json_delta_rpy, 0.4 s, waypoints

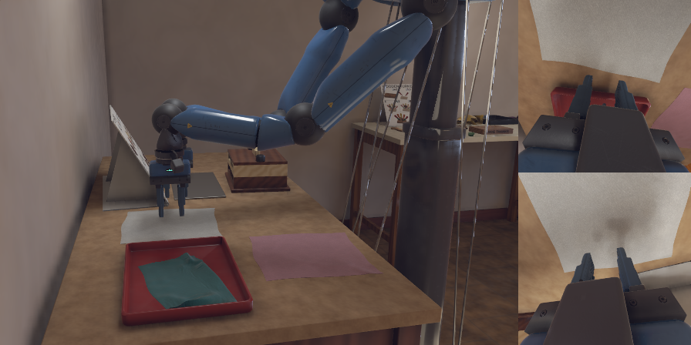R 573 -176 72, 0 1 -100, 99 -12 0, 38. L 609 -1 77, 0 0 -100, -99 10 0, 38. Base. Camera 745 1163 460, -29 -93 -24, -96 29 1

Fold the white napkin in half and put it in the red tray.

{"right": {"position": {"x": 14.7, "y": -32.1, "z": -46.1}, "rotation": {"roll": -0.2, "pitch": -0.2, "yaw": 0.0}}, "left": {"position": {"x": 1.4, "y": -28.9, "z": -51.3}, "rotation": {"roll": -0.4, "pitch": -0.3, "yaw": -1.3}}, "base": {"forward": 0.0, "left": 0.1, "turn_left": 0.0}}
